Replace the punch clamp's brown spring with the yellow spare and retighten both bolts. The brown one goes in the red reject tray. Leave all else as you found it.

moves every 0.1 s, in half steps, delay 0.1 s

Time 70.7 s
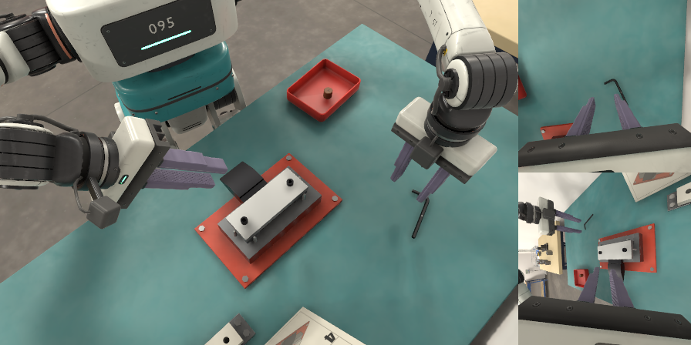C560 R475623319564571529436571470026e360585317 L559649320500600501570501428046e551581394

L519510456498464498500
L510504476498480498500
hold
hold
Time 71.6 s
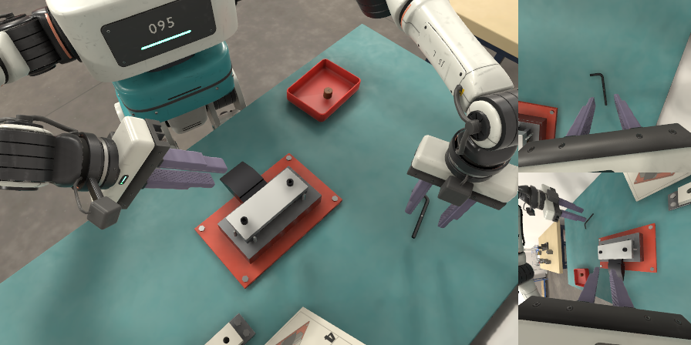C560 R475623319564571530436570470026e360585317 L564651310500600500587500451046e543588382

L500518498500502500482
L501528496
L501532496500502500480
L499532496500502500500
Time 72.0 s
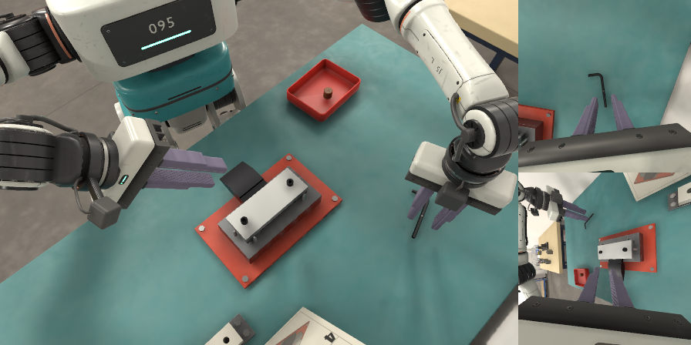C560 R475623319564571530436570470026e360585317 L564656309500600500587500450025e543589382

L498528498
L500520500
L500512500
hold
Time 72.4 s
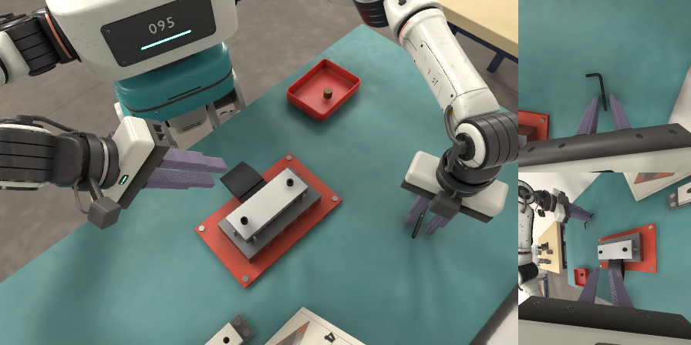C560 R475623319564571530436570470026e360585317 L564661309500600500586500449026e544592382

hold
L500500500500500500474
hold
hold
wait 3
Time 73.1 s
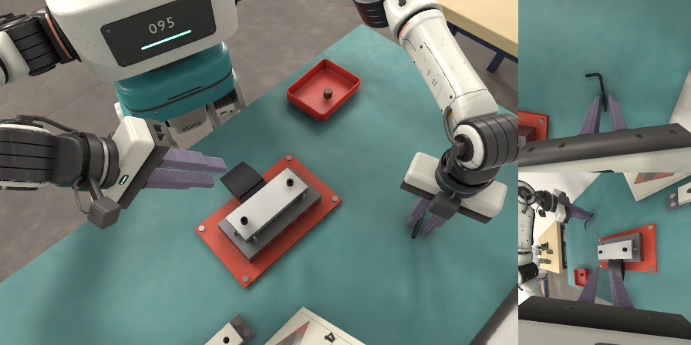C560 R475623319564571530436570470026e360585317 L564661309500600500586500449007e544592382

hold
hold
L500492500
L498482500500504500500
L485464507500514500500
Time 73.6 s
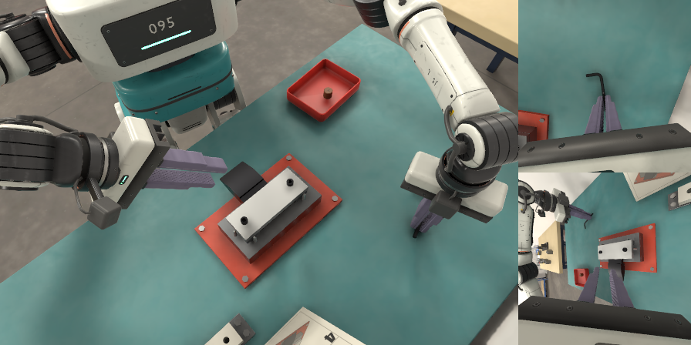C560 R475623319564571530436570470026e360585317 L564660309500600500586500449006e544592382

L470450513500526500500
L453438522500542500500
L436434529500558500500
L426434531500566500500e507448541
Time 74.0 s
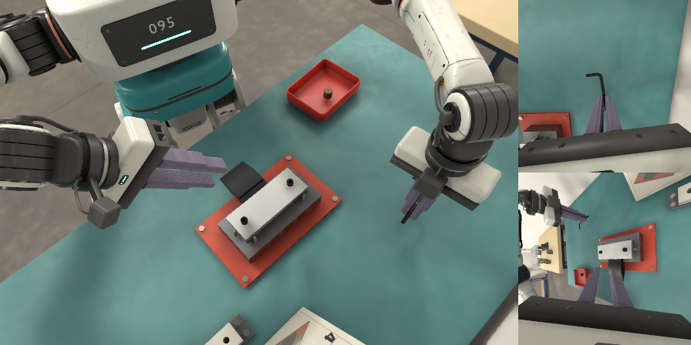C560 R475623319564571530436570470026e360585317 L556649312501600499571499429006e546585386

L422436532496570499500
L418446532487574496500
L412458531477580494500
L406466531465584496500
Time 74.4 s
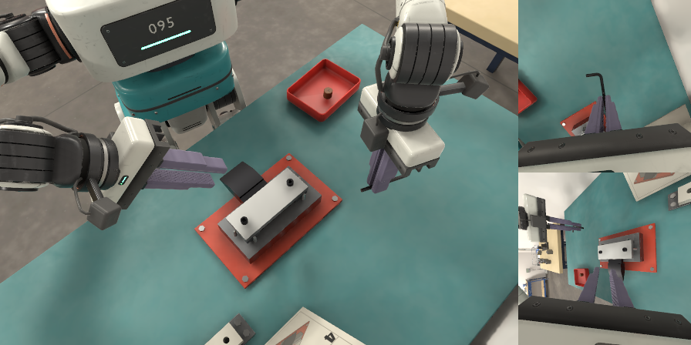C560 R475623319564571530436571470026e360585317 L538637319502600491524491403006e549574397

L400468530458584503500e548508589
L396468532457586511500e549528585
L390468533458586517500e546546569
L388470536462586525500e542558554
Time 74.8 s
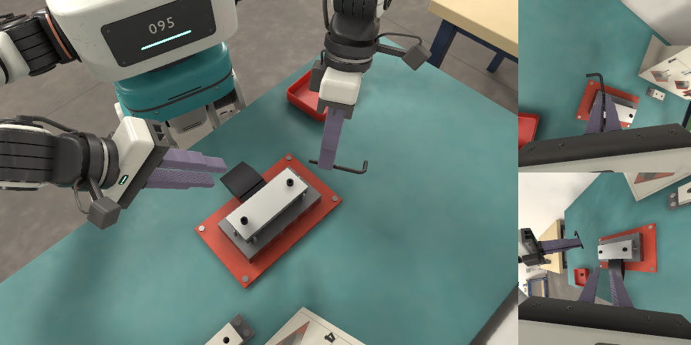C560 R475623319564571530436571470026e360585317 L516629326485592464464461416006e559575416

L389470540467586530500e532560533
L394474535473576531500
L405482525480562528500
L420500508489540520500
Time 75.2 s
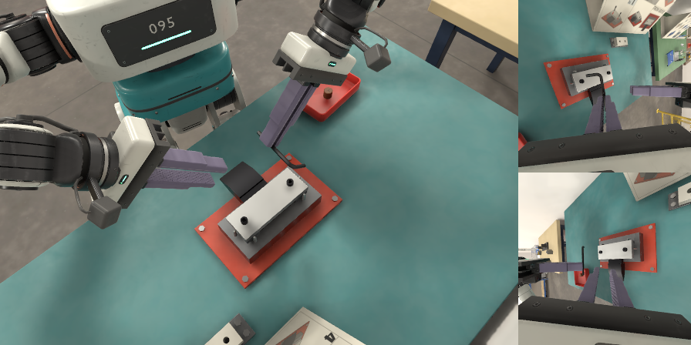C560 R475623319564571530436570470026e360585317 L493624334446576464436435459006e566587423

L435514491496520511500
L446522481
L454522480e488494466
L467518485e490492475
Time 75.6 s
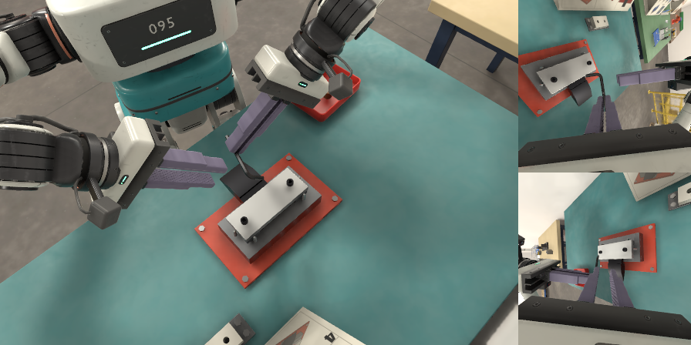C560 R475623319564571530436570470026e360585317 L480627332436571470436429470006e565590415

L480512489e493494485
L491506493
L498502498
hold
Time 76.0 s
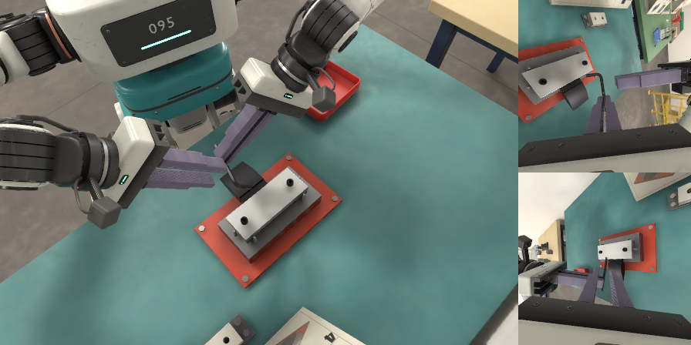C560 R475623319564571530436570470026e360585317 L476629330436571470436429470006e563589411

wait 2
R504506501
R509514505
R516522509
R522526512
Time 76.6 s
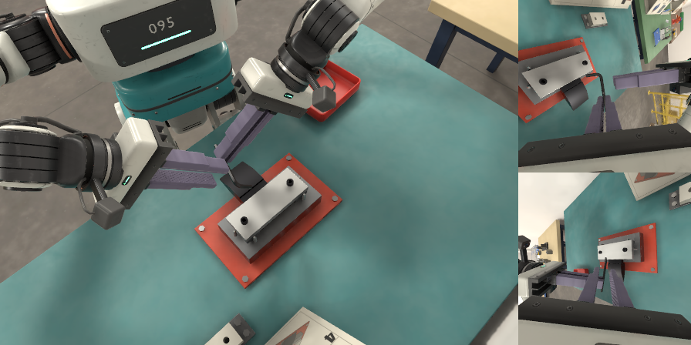C560 R476624320564571530436570470026e360585317 L476629330436571470436429470006e563589411

R522528512
R520526511
R516518507
R511512504
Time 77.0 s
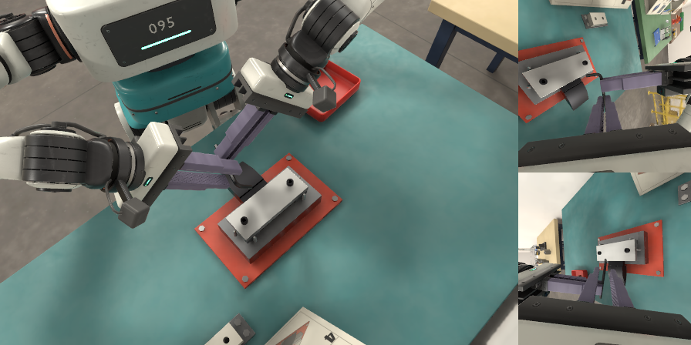C560 R481630322564571530436570470026e364586315 L476629330436571470436429470006e563589411

hold
hold
R500500500498500500474
hold
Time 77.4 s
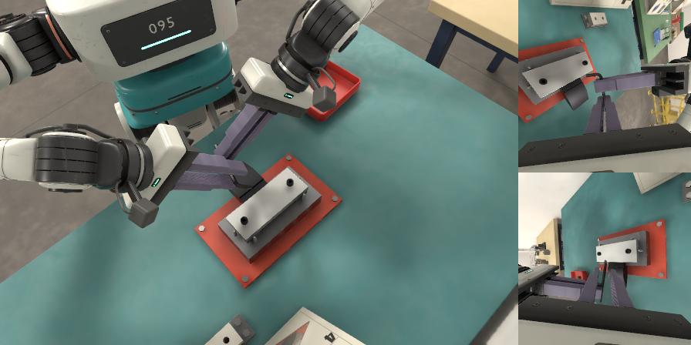C560 R482632323564571530436570470026e365587315 L476629330436571470436429470006e563589411

hold
hold
hold
hold
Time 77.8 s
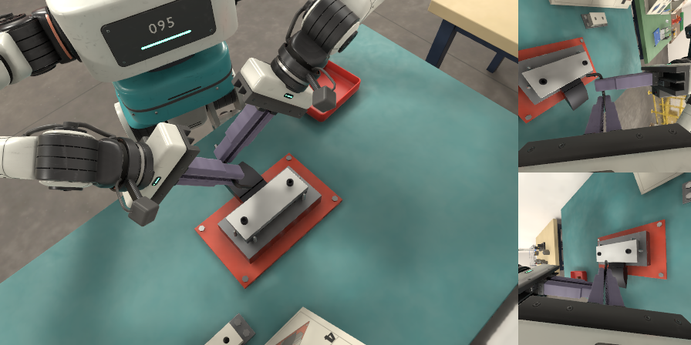C560 R482632323564571529436570470005e365586315 L476629330436571470436429470006e563589411

hold
hold
hold
L500500500500500500520
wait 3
L500498500
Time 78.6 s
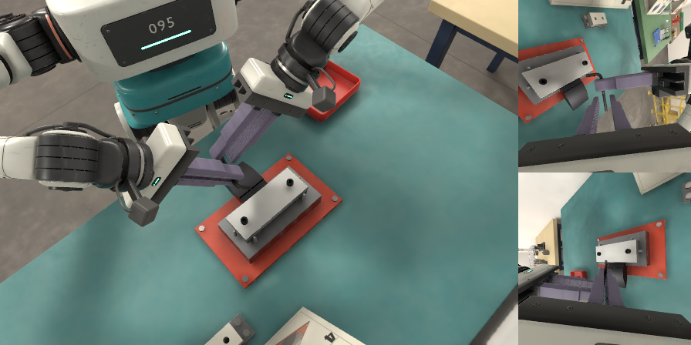C560 R482632323564571529436570469005e365586315 L476629330436571470436429470026e563589411

L505494503
L511488506
L524478510
L535474516
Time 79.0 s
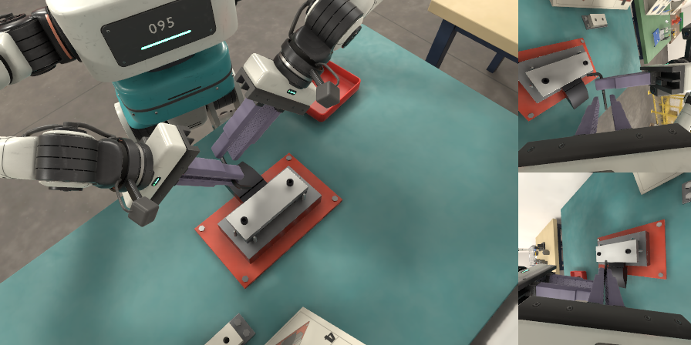C560 R482632323564571529436570469005e365586315 L477627331436571470436429470026e563589412

L553478525
R500500500500496500500 L569484533
R500500500501484504500 L582492539e517516564
R498502498498468511500 L588500541
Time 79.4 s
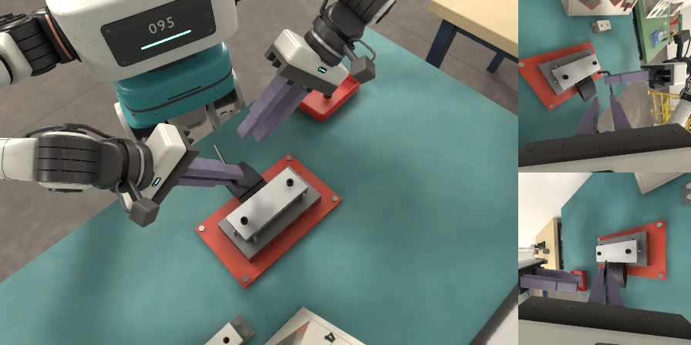C560 R482632323563572531436570467005e365587315 L490623337436571469436429470026e567591421

R495502495493444517500 L590502541
R492504491490422522500 L588502541
R492504487486410523500 L584502540
R491504483479406520500 L578500537
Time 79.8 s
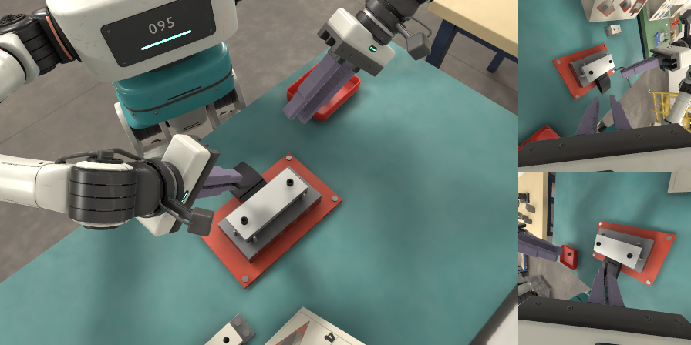C560 R481632321533580549450560437005e384588312 L510623346436570469436429470026e569597435

R491502483478414516500 L558500529
R493502483480424514500 L535500516
R492504479479430510500e603482555 L522500510
R494504477475428506500e586462562 L516500507
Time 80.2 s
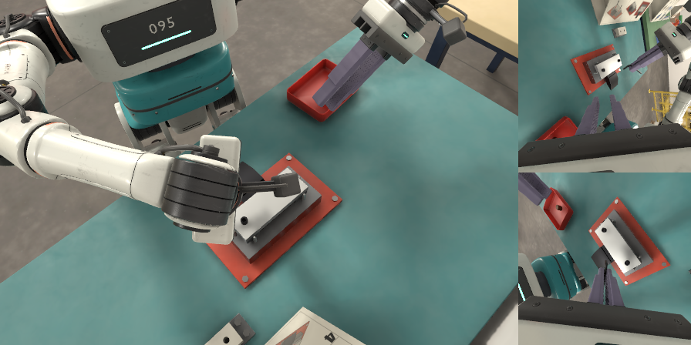C560 R479633317494589546493545411005e415587319 L521623351436570470436429470026e570600443

R497500472472420503500e568462563 L507500503
R500498465471412499500e541466548
R503500461471404495500
R509500460470398489500
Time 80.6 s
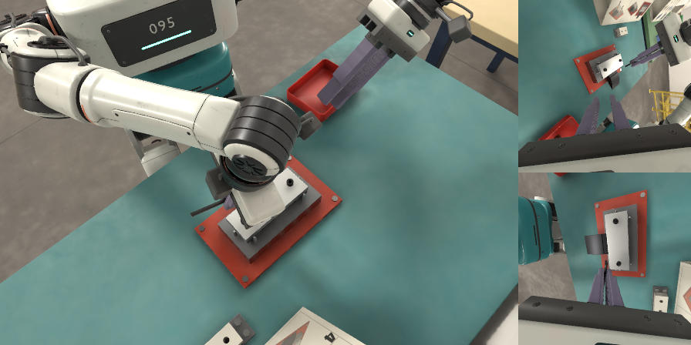C560 R479633311473595516548528417005e429580331 L522623352436571470436429470026e570600443

R514498461473398482500
R517498467478404479500
R516504475484420480500
R514508485491442485500
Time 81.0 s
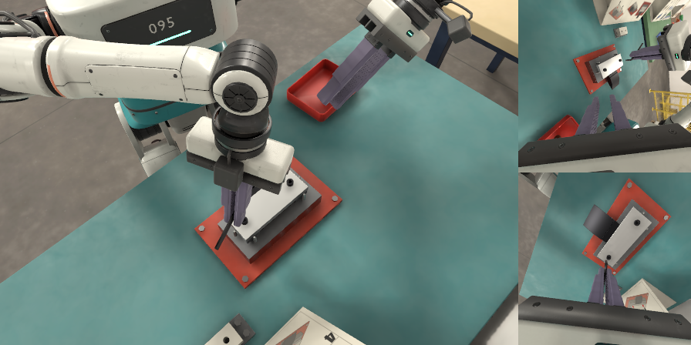C560 R482633303487597480595506469005e418570330 L522623352436571470436429470026e570600443

R509510492497468492500
R504510497499488496500
hold
hold
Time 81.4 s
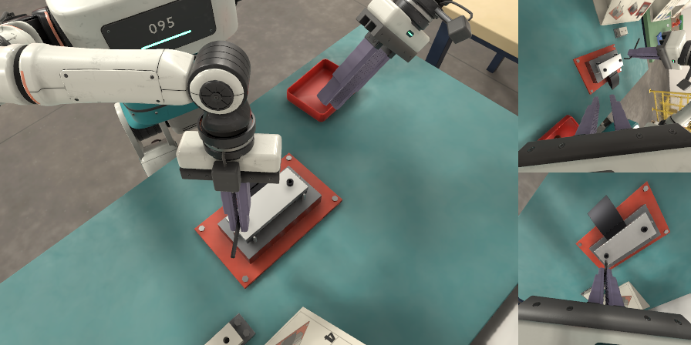C560 R483635301498597476599500490005e410569326 L522623352436571470436429470026e570600443

hold
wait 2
R500508502500498500500
R501516504
R501516504
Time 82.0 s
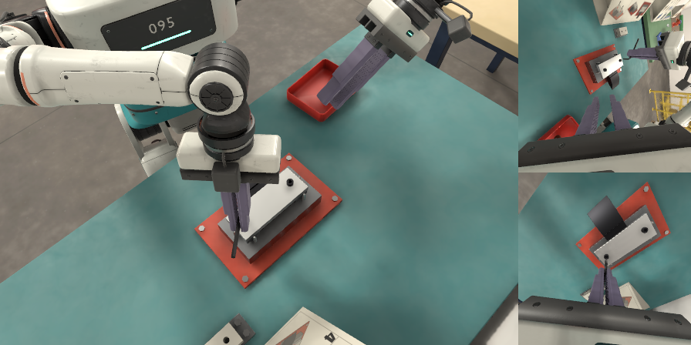C560 R483636302498597476600500490005e410569326 L522623352436571470436429470026e570600443

R500514502
R500510502
R500506502e503494506
R501502504e503494506
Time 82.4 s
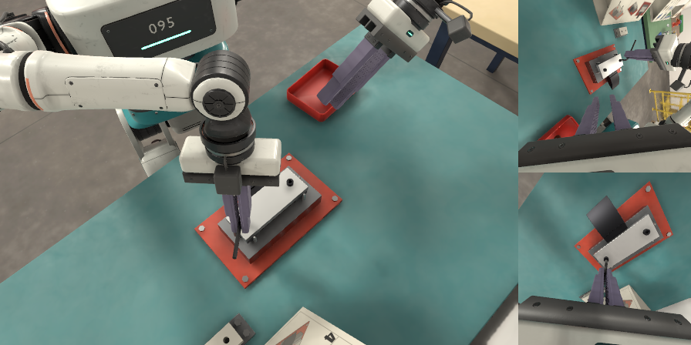C560 R483639302498597476600500490005e410570325 L522623352436571470436429470026e570600443

R501502506
hold
R500500502504498499500
R500504500514498500500
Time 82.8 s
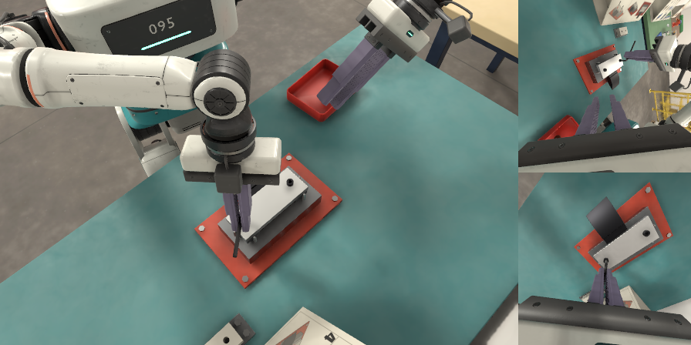C560 R483639303498597476600500491005e410570326 L522623352436571470436429470026e570600443

R500506498526496498500
R500510498530496497500
R500510498530496497500
R500508500518500499500
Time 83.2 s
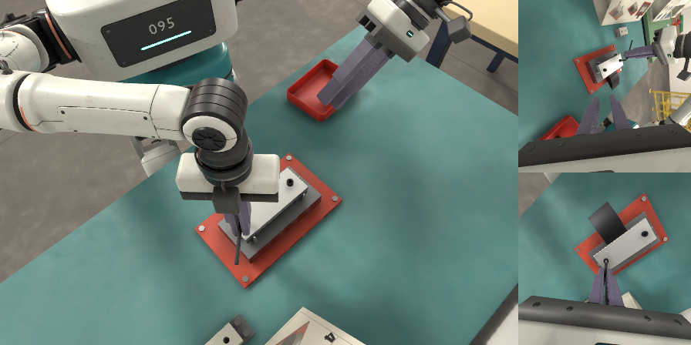C560 R483641302500600494600500493005e410575323 L522623352436571470436429470026e570600443

R498506500506506501500
R496504501500516502500
R494502501500526500500
R490502504500542500500
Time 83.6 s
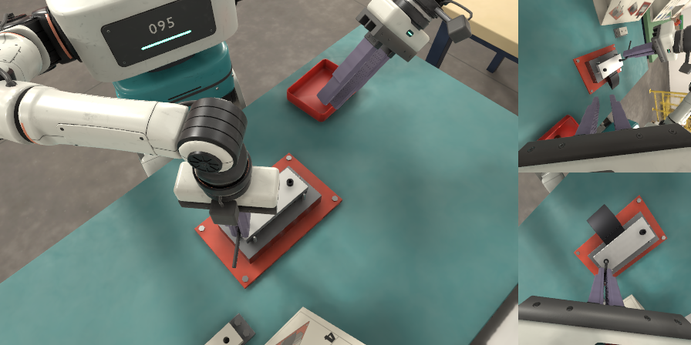C560 R483641302500600500599500485005e411577321 L522623352436571470436429470026e570600443

R489502506500550500500
R490502504500536502500
hold
hold
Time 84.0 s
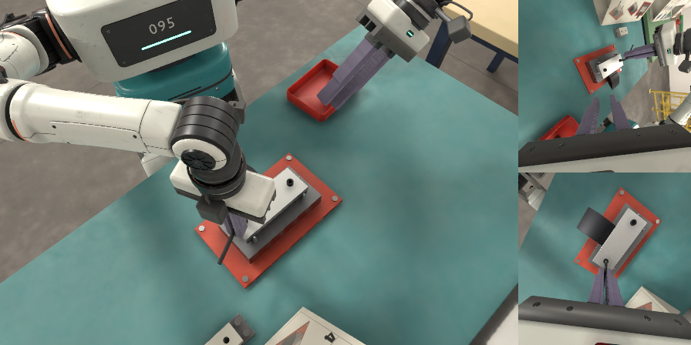C560 R482641302500600499592500460005e409576321 L522623352436571470436429470026e570600443

R498502502500502500510
R498502502500502500506
hold
hold
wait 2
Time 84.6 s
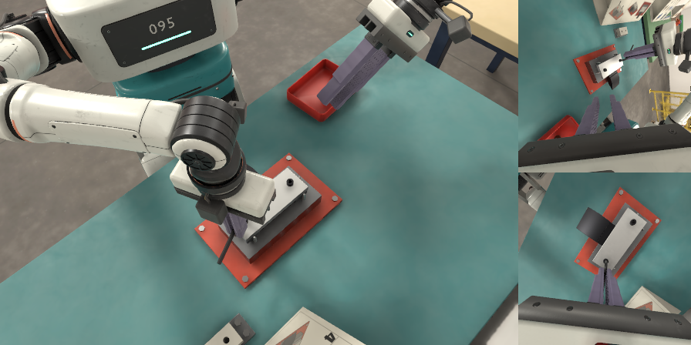C560 R482641302500600499592499460005e408576321 L522623352436571470436429470026e570600443

hold
hold
R498500498
R497496494502504500500
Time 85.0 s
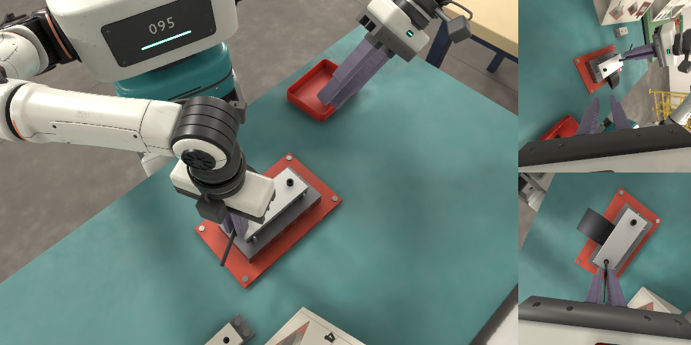C560 R481642302500600499591500459011e408576321 L522623352436571470436429470026e570600443

R492494489502508500500
R484498480500516500500
R473500474500526502500
R460500479500540502500e471486497
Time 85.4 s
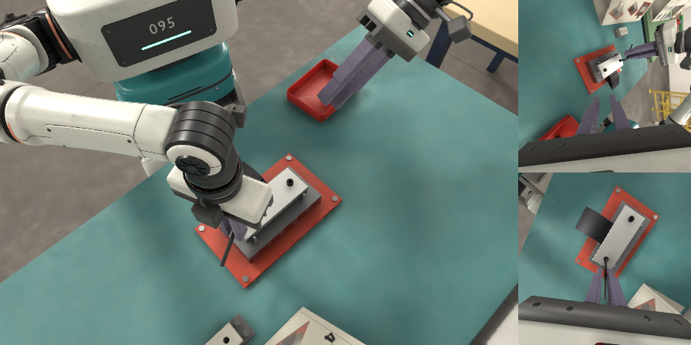C560 R481641300501600500589499454013e408576321 L522623352436571470436429470026e570600443

R451500484498552502500
R447500501498564502500
R450500517500572502500
R457502536503580504500
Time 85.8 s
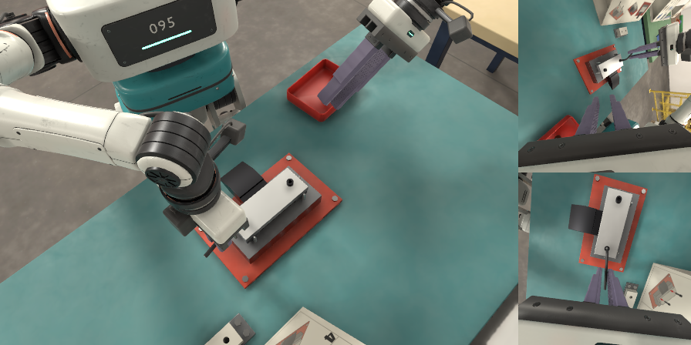C560 R473641298501600499566498425014e400573320 L522623352436571470436429470026e570600443

R466502549503584504500e474466517
R476502559505584503507e484464523
R485502564505584503500e494466523
R493502566507582503500e504468524 L498498502
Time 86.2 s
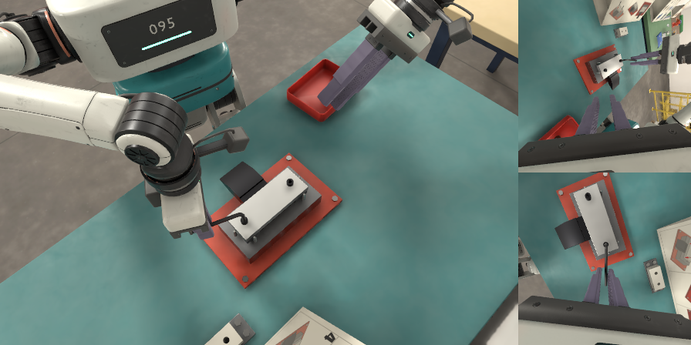C560 R468641304502600498513498401015e394566323 L522623352436571470436429470026e570600443

R501502567507578503500
R509502565507572503500
R515502564506568501500
R521502561508564499500
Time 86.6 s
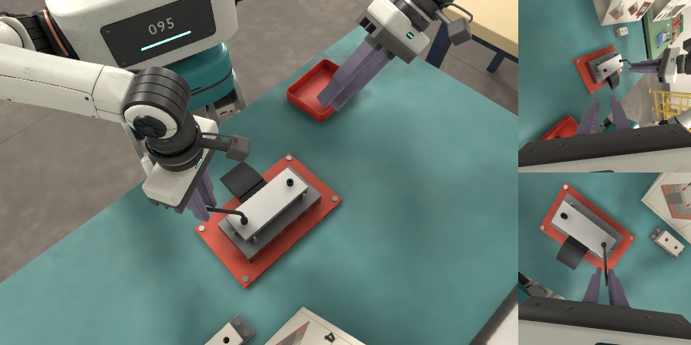C560 R468641312500600497457497410017e395559329 L522623351436571470436429470026e570600443

R527502560508558499500
R530502556508552499500e531486525
R531502551508546497500e529488525
R535502549508540497490 Le499494504
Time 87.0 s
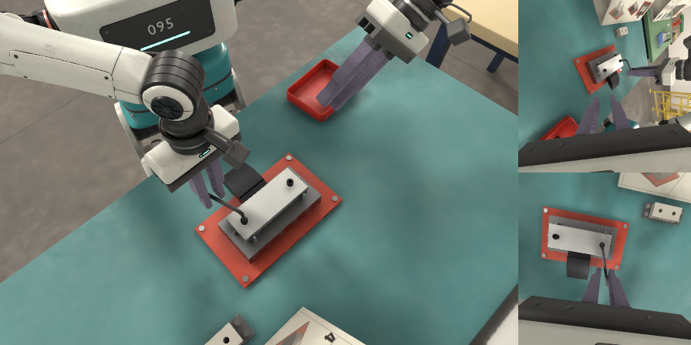C560 R471641317499600496423497436018e400555334 L522623351436571470436430470026e570600443

R536502546507534495500
R536502543507528495500
R535502541507522493500
R533502537507514493500
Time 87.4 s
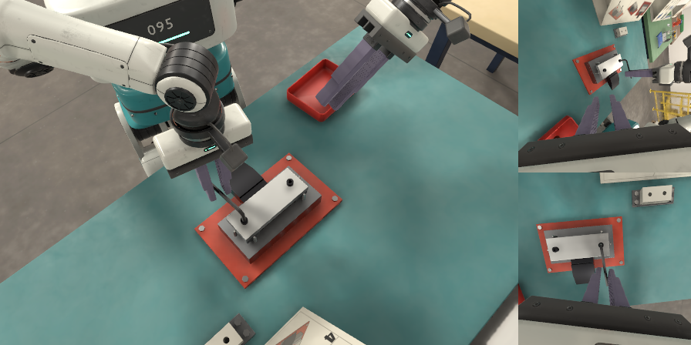C560 R473641320497600497410496457013e405554338 L521623352436571470436430470026e570599443

R530502533
hold
R530502533509502492508
hold
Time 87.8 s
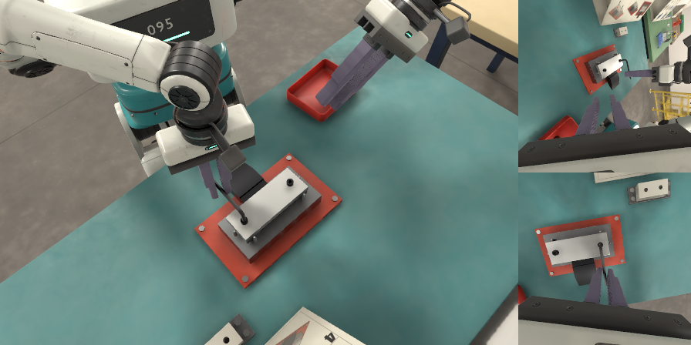C560 R474641320497600497408496462013e406553339 L521623352436571470436430470026e570599444

hold
hold
R526502530505500493490
R526502530507500493493
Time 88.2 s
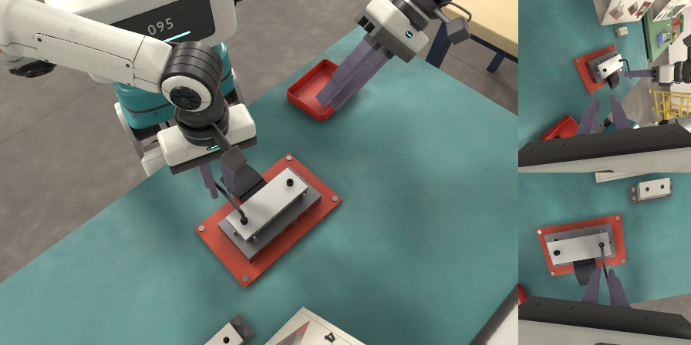C560 R474641321497600497408496462018e406554338 L522623352436571470436430470026e570599444

R526502530507502493500
hold
hold
R514502524505480495500
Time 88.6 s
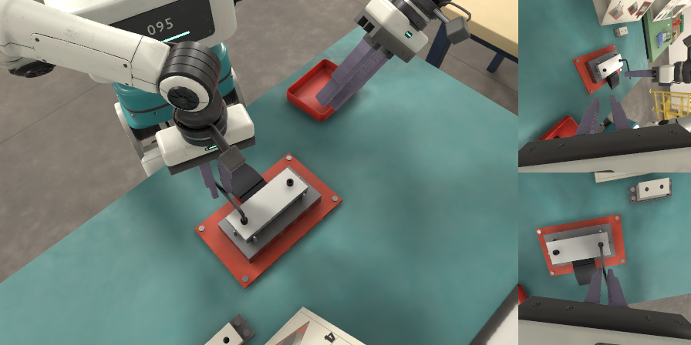C560 R474641321498600497408497462017e406554338 L521623352436571470436430470026e570599444

R503500516507458495500
R503502504507458495500
R508500490506468497503
R518500473502476498500
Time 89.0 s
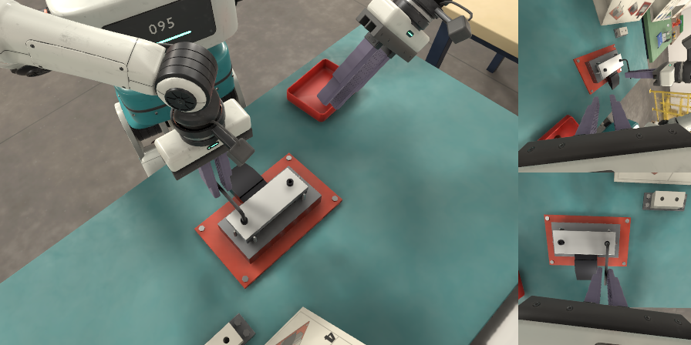C560 R474641321499600499419498442012e403555335 L522623352436571470436429470026e570599444

R520502464502482498500
R520502466500488498500 L498500498
R522500474500492500500 L500500500
R516500485
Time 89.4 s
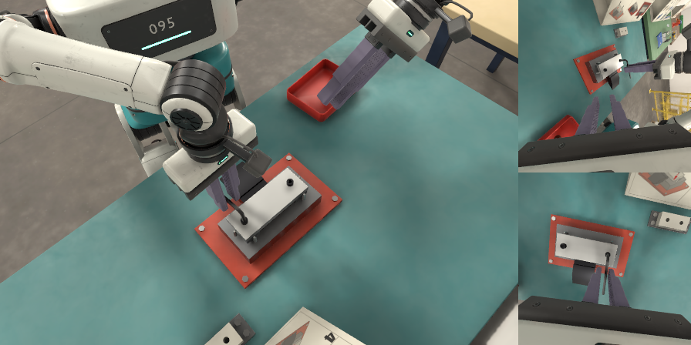C560 R478641315500600500428500431017e406560331 L522623352436571470436429470026e570599444

R509500492500500500483
hold
hold
hold
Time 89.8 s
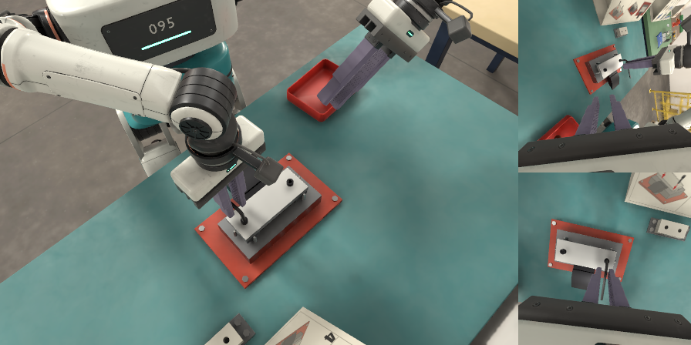C560 R480641312500600500429500430017e408562331 L522623352436571470436429470026e570599444

hold
hold
hold
R502498502
R502494502
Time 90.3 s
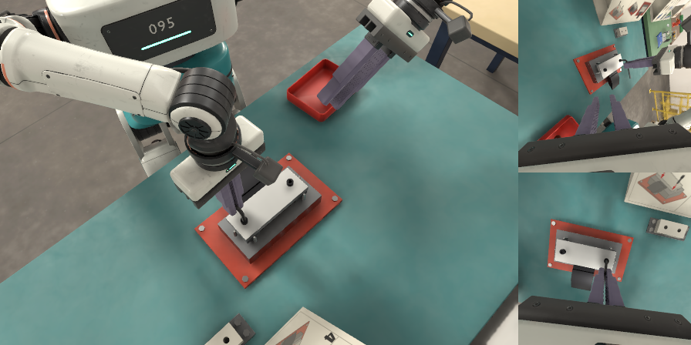C560 R480641312500600500429500430005e408562331 L522623352436571470436429470026e570599444

R502488500
R502484500
R502482502
R500492500
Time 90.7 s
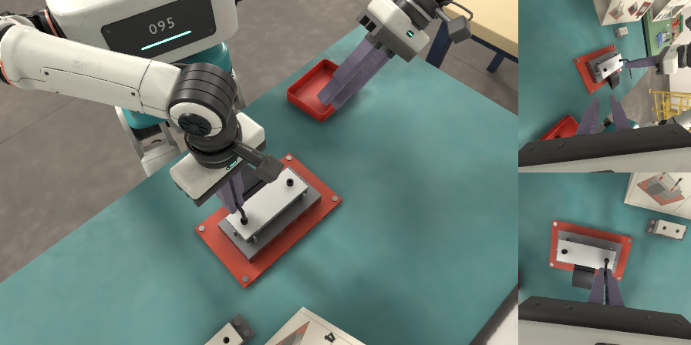C560 R480639312500600500429500430005e408562331 L522623352436571470436429470026e570599444

R498498500
hold
hold
hold
hold
